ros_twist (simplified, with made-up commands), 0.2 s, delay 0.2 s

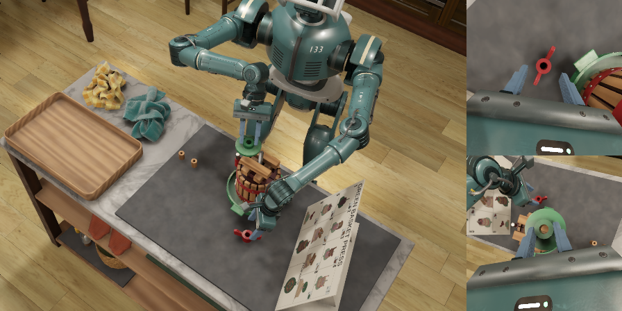R 507 2 306, 50 18 -85, 34 -94 0, 34. L 657 101 83, 16 -29 -94, -88 -48 -1, 61. Base. Camera 1473 369 1594, -55 -24 -80, -44 90 4

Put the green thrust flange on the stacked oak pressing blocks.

right_twist: {linear: {x: -0.020, y: 0.088, z: -0.005}, angular: {x: 0.04, y: 0.02, z: 0.00}}
right_gripper: {position: 0.000}
left_twist: {linear: {x: 0.000, y: 0.000, z: 0.000}, angular: {x: 0.00, y: 0.00, z: 0.00}}
left_gripper: {position: 0.061}
cmd_vel: {linear: {x: 0.000, y: 0.000}, angular: {z: 0.00}}
